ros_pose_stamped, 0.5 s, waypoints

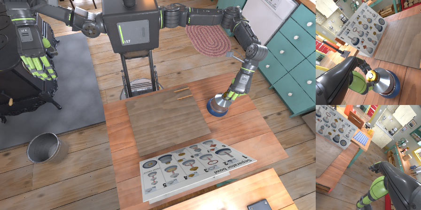R 369 -323 383, 0 0 -100, 100 0 0, 96, tips 15 -12 123, 21 106 124, 4 106 125, -13 107 122, -28 104 102. L 511 431 159, 0 0 -100, -85 52 -1, 29, tips 19 -25 124, 23 -71 125, 6 -66 124, -10 -42 56, -22 -41 51. Base. Camera 825 -19 827, -43 10 -90, 19 98 1
right_pose: {position: {x: 0.3689, y: -0.3233, z: 0.3830}, orientation: {x: -0.707, y: -0.707, z: 0.001, w: 0.001}}
right_gripper: {position: 0.0960}
right_thumb: {thumb_x: 0.0149, thumb_y: -0.0120, thumb_z: 0.1231}
right_index: {index_x: 0.0211, index_y: 0.1056, index_z: 0.1242}
right_middle: {middle_x: 0.0039, middle_y: 0.1063, middle_z: 0.1253}
right_ring: {ring_x: -0.0125, ring_y: 0.1067, ring_z: 0.1216}
right_little: {little_x: -0.0281, little_y: 0.1043, little_z: 0.1022}
left_pose: {position: {x: 0.5105, y: 0.4306, z: 0.1593}, orientation: {x: -0.489, y: 0.872, z: -0.003, w: 0.000}}
left_gripper: {position: 0.0289}
left_thumb: {thumb_x: 0.0194, thumb_y: -0.0248, thumb_z: 0.1240}
left_index: {index_x: 0.0231, index_y: -0.0711, index_z: 0.1251}
left_middle: {middle_x: 0.0056, middle_y: -0.0661, middle_z: 0.1241}
left_ring: {ring_x: -0.0098, ring_y: -0.0416, ring_z: 0.0564}
left_little: {little_x: -0.0216, little_y: -0.0407, little_z: 0.0513}
base: {forward: 0.0000, left: 0.0000, turn_left: 0.000}

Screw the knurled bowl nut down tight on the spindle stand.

right_pose: {position: {x: 0.3693, y: -0.3237, z: 0.3827}, orientation: {x: -0.707, y: -0.707, z: 0.000, w: 0.001}}
left_pose: {position: {x: 0.5115, y: 0.4292, z: 0.1597}, orientation: {x: -0.364, y: 0.931, z: -0.004, w: 0.002}}
left_gripper: {position: 0.0122}
left_thumb: {thumb_x: 0.0118, thumb_y: -0.0513, thumb_z: 0.1150}
left_index: {index_x: 0.0224, index_y: -0.0555, index_z: 0.1213}
left_middle: {middle_x: 0.0065, middle_y: -0.0591, middle_z: 0.1213}
left_ring: {ring_x: -0.0106, ring_y: -0.0421, ring_z: 0.0561}
left_little: {little_x: -0.0214, little_y: -0.0413, little_z: 0.0507}
base: {forward: -0.0001, left: 0.0000, turn_left: 0.000}
